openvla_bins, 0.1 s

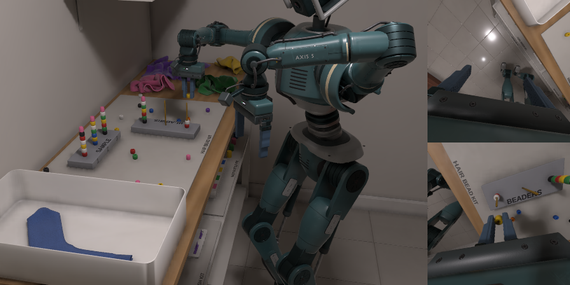R -93 -178 1750, -2 89 46, -95 -15 26, 17. L 91 -2 1161, -1 89 46, -41 -42 81, 110. Base. Camera 805, 1 -89 -46

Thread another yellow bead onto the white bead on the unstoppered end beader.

128 128 127 128 128 128 15 128 128 128 128 128 128 255 128 128 128
